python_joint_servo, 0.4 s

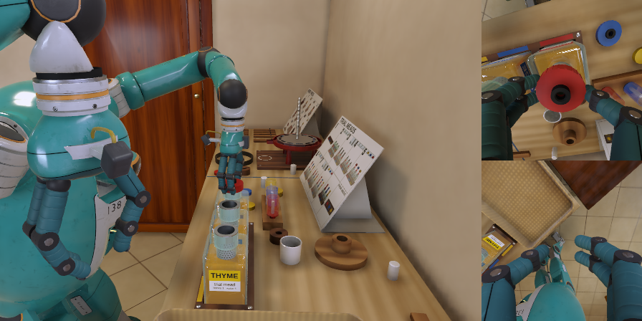R joints 73 121 -38 116 122 -100 155, 303 -430 337, 0 -1 -100, -64 -77 0, 32, tips 0 -25 145, 12 24 146, -12 24 146. L joints 114 56 -89 113 -76 77 151, 414 93 185, 0 -1 -100, 29 96 -1, 49, tips 0 33 145, 12 -33 146, -12 -32 146. Torso joints 461. Base. Camera 461 -728 544, -3 94 -34, 100 3 0
right.servo_j([1.270, 2.113, -0.664, 2.024, 2.126, -1.741, 2.711])
right.gripper.move(0.032)
right.move_thumb(0.000, -0.025, 0.145)
right.move_index(0.012, 0.024, 0.146)
right.move_middle(-0.012, 0.024, 0.146)
left.servo_j([1.992, 0.985, -1.548, 1.970, -1.319, 1.350, 2.640])
left.gripper.move(0.049)
left.move_thumb(0.000, 0.033, 0.145)
left.move_index(0.012, -0.033, 0.146)
left.move_middle(-0.012, -0.032, 0.146)
torso.move(0.461)
base.move(0.000, 0.000, 0.000)

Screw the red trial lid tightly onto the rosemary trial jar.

right.servo_j([1.271, 2.114, -0.663, 2.025, 2.127, -1.742, 2.713])
right.move_thumb(0.000, -0.024, 0.145)
right.move_middle(-0.012, 0.024, 0.147)
left.servo_j([1.934, 0.985, -1.478, 1.975, -1.352, 1.395, 1.927])
left.gripper.move(0.034)
left.move_thumb(0.000, 0.002, 0.135)
left.move_index(0.012, -0.007, 0.139)
left.move_middle(-0.012, -0.008, 0.140)
